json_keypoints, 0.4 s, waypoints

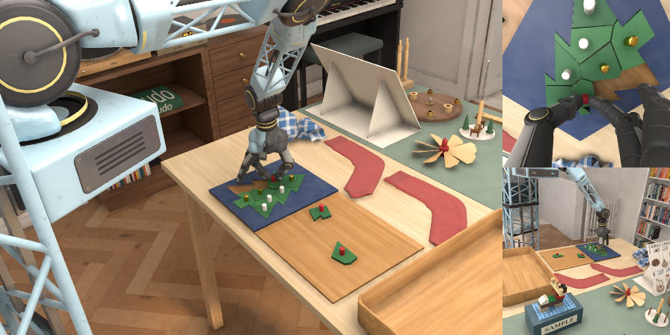R 774 139 49, 11 5 -99, -38 93 0, 6, tips 0 -17 175, 30 97 176, 0 13 178, -30 94 176. Camera -253 -632 861, 66 55 -52, 59 -80 -9
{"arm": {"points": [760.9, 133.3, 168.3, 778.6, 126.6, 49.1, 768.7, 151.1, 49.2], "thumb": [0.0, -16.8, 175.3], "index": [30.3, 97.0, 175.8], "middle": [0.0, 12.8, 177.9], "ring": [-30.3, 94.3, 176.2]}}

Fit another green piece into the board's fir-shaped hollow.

{"arm": {"points": [777.8, 129.4, 165.0, 780.2, 127.4, 44.6, 772.7, 145.9, 45.8], "thumb": [0.0, 8.7, 162.5], "index": [30.3, 97.4, 175.6], "middle": [0.0, -26.4, 153.8], "ring": [-30.3, 94.0, 176.3]}}
